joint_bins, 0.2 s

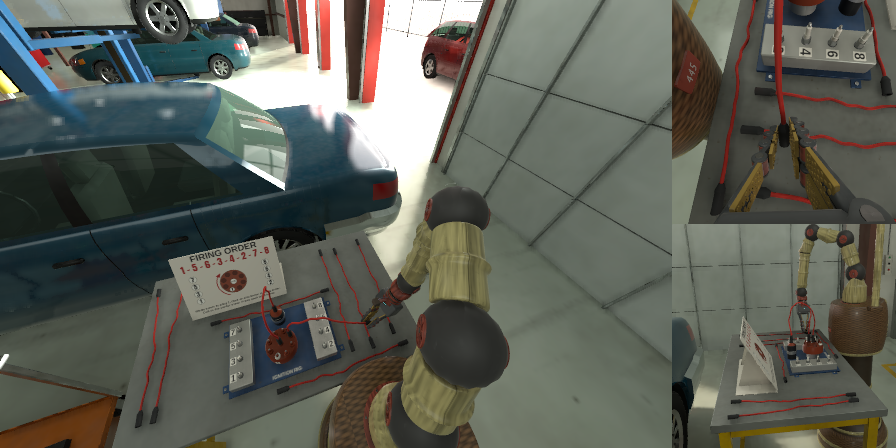R joints 33 20 46 107 46 32 5, 353 -84 61, -1 46 -89, 99 10 4, 17. Torso joints 387. Base. Camera 53 163 1013, 66 -22 -71, -32 -95 0

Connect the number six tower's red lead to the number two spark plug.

128 128 127 128 127 128 129 1 128 128 128 128
